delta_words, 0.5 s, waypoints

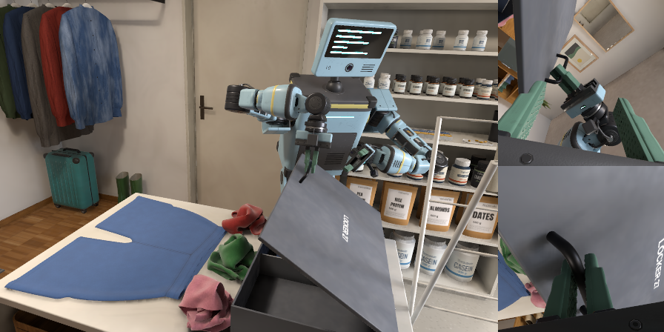R 211 370 990, -8 97 -25, 95 0 -30, 10. L 407 394 1151, -53 -12 -84, 49 -85 -19, 70. Base. Camera 1467, 1 35 94, 100 -4 0

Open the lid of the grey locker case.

R left 3 up 3 near 1 tipaway 0 close 3 L left 57 down 22 away 16 ccw 1 close 7 B500500500
